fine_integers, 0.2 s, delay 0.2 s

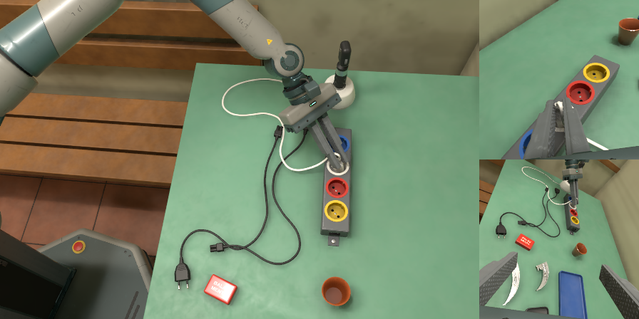R 577 -71 267, 24 78 -58, 91 3 41, 128. L 721 478 69, 62 -42 -67, -56 -83 0, 12. Camera 736 -14 1026, -22 40 -89, 94 32 -9
57664,-7132,26692,-15666,-19912,-12105,12800,72112,47848,6866,25535,-7736,11429,1200

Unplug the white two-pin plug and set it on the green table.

57523,-7204,26782,-15653,-19911,-12134,12800,72013,47816,10479,25510,-7744,11434,29
